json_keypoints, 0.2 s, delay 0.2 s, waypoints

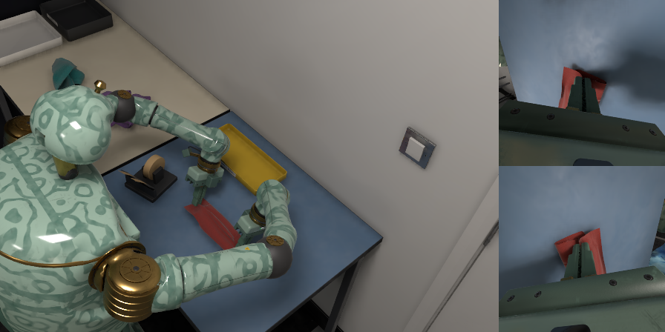R 469 -100 25, -43 9 -90, -90 0 43, 2. L 465 115 25, -42 -12 -90, 91 1 -42, 3. Base. Camera -96 -734 1282, 46 51 -73, 78 -63 5
{"right": {"points": [520.0, -111.6, 133.5, 479.0, -100.4, 20.7, 459.0, -100.4, 30.2]}, "left": {"points": [515.3, 129.3, 132.9, 475.2, 114.6, 20.2, 454.6, 114.4, 29.9]}, "base": [0.0, 0.0, 0.000]}

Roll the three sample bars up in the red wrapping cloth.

{"right": {"points": [508.9, -109.1, 138.6, 469.4, -98.0, 25.1, 446.7, -98.0, 35.8]}, "left": {"points": [504.2, 131.5, 138.0, 465.4, 117.0, 24.7, 442.5, 116.8, 35.4]}, "base": [0.0, -0.2, 0.000]}
